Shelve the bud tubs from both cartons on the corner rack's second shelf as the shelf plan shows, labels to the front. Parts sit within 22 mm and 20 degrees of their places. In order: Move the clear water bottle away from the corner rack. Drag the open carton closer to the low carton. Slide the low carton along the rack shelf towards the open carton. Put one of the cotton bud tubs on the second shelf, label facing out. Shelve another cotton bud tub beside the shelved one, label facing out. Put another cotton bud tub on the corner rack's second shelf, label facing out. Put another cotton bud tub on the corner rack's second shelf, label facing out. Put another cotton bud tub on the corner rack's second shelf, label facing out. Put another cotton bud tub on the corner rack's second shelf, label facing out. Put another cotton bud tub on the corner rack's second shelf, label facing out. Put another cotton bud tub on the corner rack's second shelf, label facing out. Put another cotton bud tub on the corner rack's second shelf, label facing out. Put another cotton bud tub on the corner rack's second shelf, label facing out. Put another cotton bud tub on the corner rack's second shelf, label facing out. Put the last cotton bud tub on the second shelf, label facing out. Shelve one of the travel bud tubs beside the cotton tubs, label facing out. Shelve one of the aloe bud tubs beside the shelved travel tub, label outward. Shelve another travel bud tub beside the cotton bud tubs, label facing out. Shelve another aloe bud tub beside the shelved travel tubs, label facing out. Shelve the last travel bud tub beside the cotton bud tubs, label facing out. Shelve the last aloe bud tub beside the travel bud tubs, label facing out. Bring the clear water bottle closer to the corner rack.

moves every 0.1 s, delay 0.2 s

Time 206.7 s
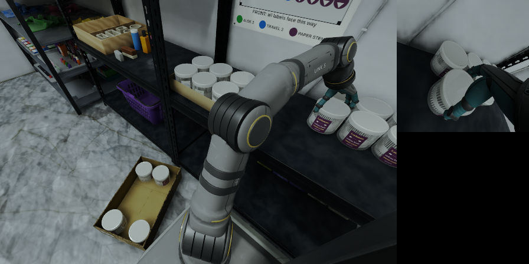C547 R608595363500600500599500513081t513490602i518592602m503588605e521557308 E452547

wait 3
Rt499505501i500497501m501495501
Rt500501500i500500501m500500501
Rt500499500i500501500m500501500
Rt500498499i500501499m500501499
Rt500498499i500501499m500502499
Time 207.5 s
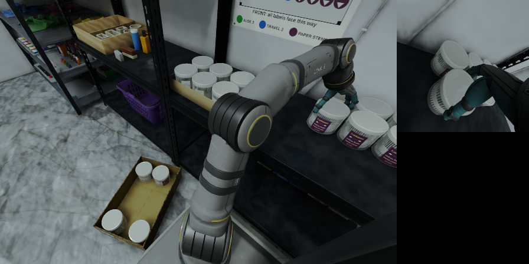C547 R608595363500600500599500513081t513490602i518593602m503589606e521557308 E452547

R500499500t500498499i500503498m500503499
Rt498494497i500506496m500509494
R500498500t498494497i500505497
R499489501t498495498i500502499
R498480500t501497498
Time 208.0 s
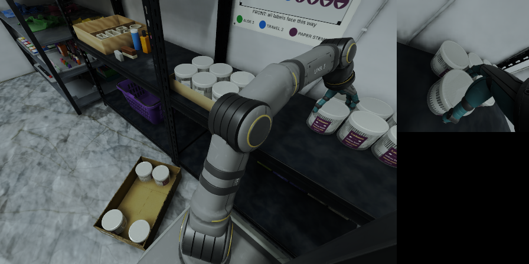C547 R608595363500600500599500513081t512485600i518597599m503594603e521557308 E452547

R492471499t499497499i500501500m501502499
R486468497t502497498i500502499m501503499
R481470497t499497498i500503498m500503498
R480475496
R485483497t501498499
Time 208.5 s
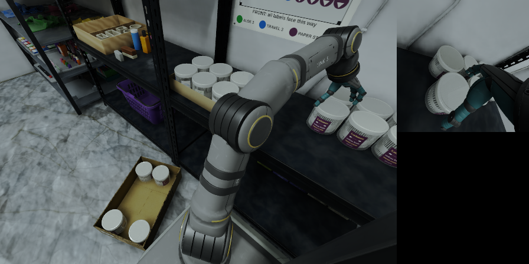C547 R606588363500600500599500513081t511479598i518600598m504601599e521557308 E452547

Rt502499499
R496496499
hold
hold
hold
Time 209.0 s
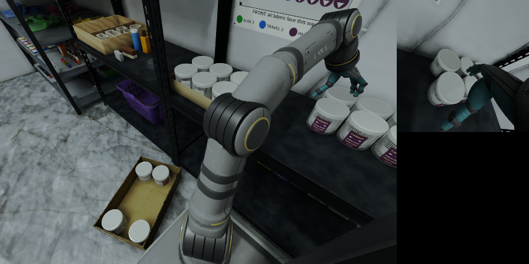C547 R601582362500600500599500513081t513476596i518602596m503603597e519555305 E452547

R480501499500495503500t500505503i500495503m500495503
R459502497499491507500
R436503495499486510500i500495503m500496503
R423504494498484511500m500498502
R416504493498483509500t500501501
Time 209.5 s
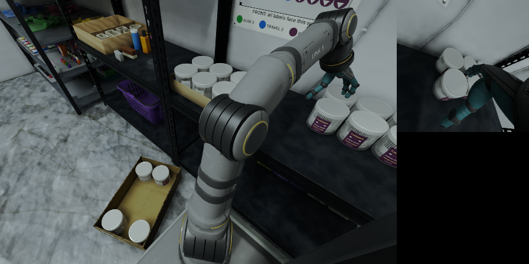C547 R594582361497600500598503518081t513480598i518598599m503599600e517554302 E452547

R413505493497484507500
R411505493498485504500t500503502i500496502m500497501
R410506494498486502500t500501500i500500501m500499500e496500453
R410507495499487500500t500504501i500499500m500498500
R410509497499487498500t500499499i500502499m500501499
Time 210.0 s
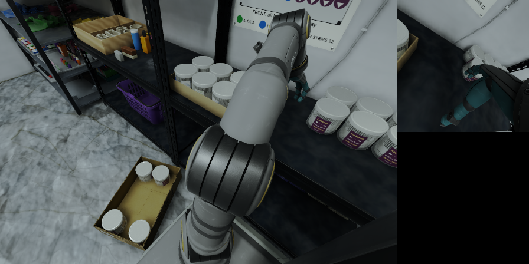C547 R561584359487599495591514539081t513483600i518595601m503596601e513549280 E452547

R410512498500488496500m500501500
R410515500500488494500
R411519502501488493500t500499500m500501500
R413524504501487492500
R415530507502487492500
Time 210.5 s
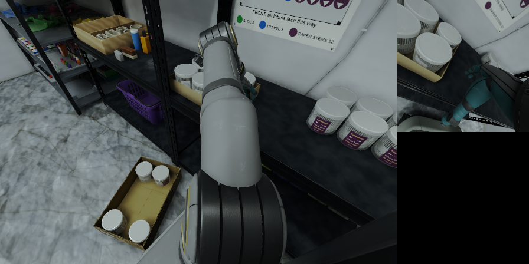C547 R526588357493600493584509554081t513482599i518597600m503597601e512551267 E452547

R417535509503487492500
R421542512503486491500
R425547514503486492500
R430553517503485492500
R434558519503484493500
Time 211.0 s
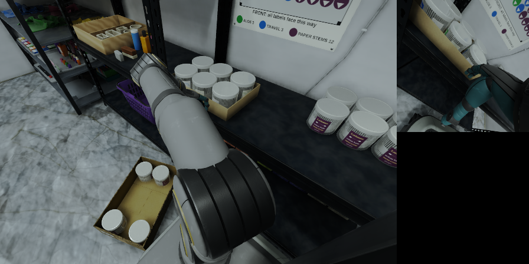C547 R494601360507600496573497568081t513482599i518597600m503597601e510550271 E452547

R439563521502483494500
R444567522502482495500
R449570523501482496500
R453572524501481498500
R457574525501480499500
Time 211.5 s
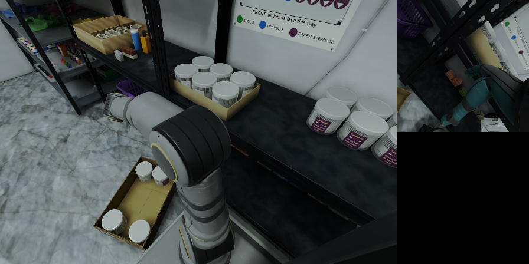C547 R470625368517599502556488582081t513482599i518597600m503597601e501550290 E452547

R461576525500480500500
R464578525499479500500
R466578525499478501500
R467579525498477502500
R468579525497476504500e476546539
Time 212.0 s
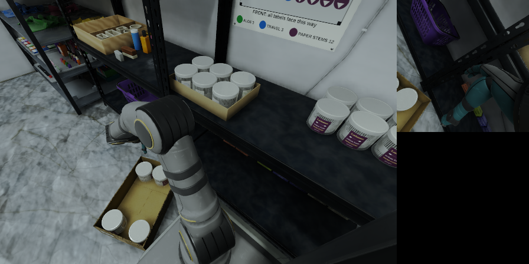C547 R453654377518598507532488594081t513482599i518597600m503597601e488560309 E452547

R468579523496475505500e479550537
R467579522496474506500e482554535
R465578520495472507500
R463576518494472508500
R465567515493474508500
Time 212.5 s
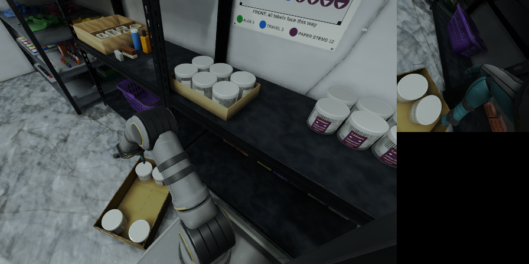C547 R439685386511599507501493600081t513482599i518597600m503597601e478578325 E452547

R470556512494478507500
R481536509496485505500
R490519506499491503500
hold
hold
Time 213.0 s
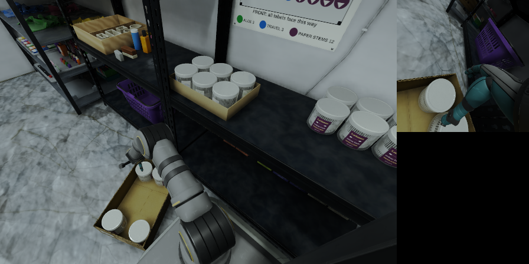C547 R427708390501600500471501596081t513482599i518597600m503597601e474599333 E452547

hold
hold
R499512500
R498525499
R498534498
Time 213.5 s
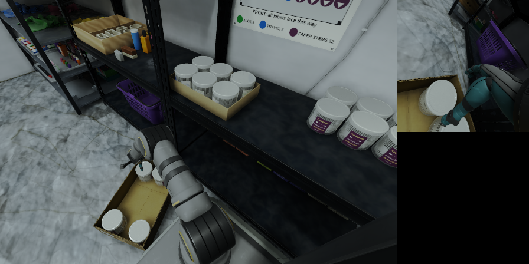C547 R426709391500600500469500595081t513482599i518597600m503597601e474601334 E452547

R499534499
R499529499
R500525500
R500522500500500500500
R500520500
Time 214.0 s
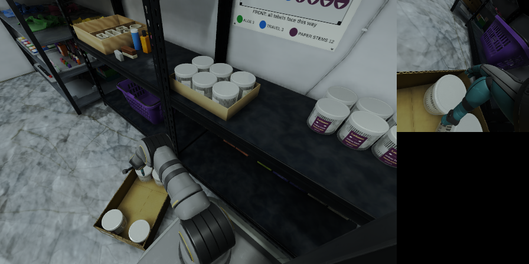C547 R425721390500600500469500595081t513482599i518597600m503597601e472611334 E452547

R500519500
R500517500t500503502i500497502m500497502
R500512501t500505503i500495503m500495503
R500507500i500495503m500495503
R500504500t500506503i500499500m500495503
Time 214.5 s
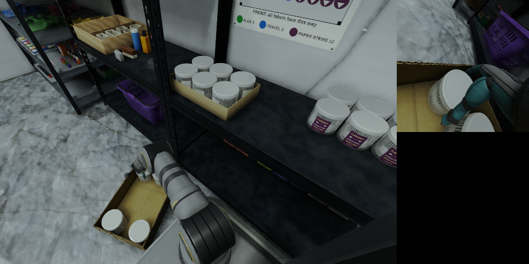C547 R425729390500600500469500595081t513483600i518596601m503596602e472619334 E452547

Rm500495502
Rt500502501i500497501m500499500
Rt500508503i500492504m500498500
Rt501510503
Ri499492503
